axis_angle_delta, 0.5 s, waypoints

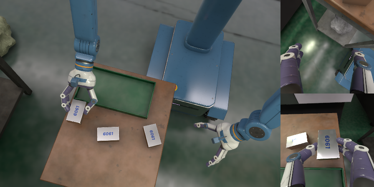R 592 -459 81, 77 2 -64, 4 -100 1, 43, tips 0 -30 145, 12 31 146, -12 31 146. L 582 25 25, 18 -38 -91, -86 -51 4, 126, tips 0 75 145, 12 -74 147, -12 -74 147. Camera 806 -241 864, -39 -2 -92, -24 97 8

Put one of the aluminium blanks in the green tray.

right position: -12.5 8.0 -0.2; rotation: -0.09 -0.16 -0.98 1.9; gripper: 2.9; thumb: 0.0 3.2 -1.3; index: 0.0 -2.6 -0.8; middle: 0.0 -2.6 -0.8
left position: 0.0 0.0 0.0; rotation: 0.37 -0.76 0.53 0.1
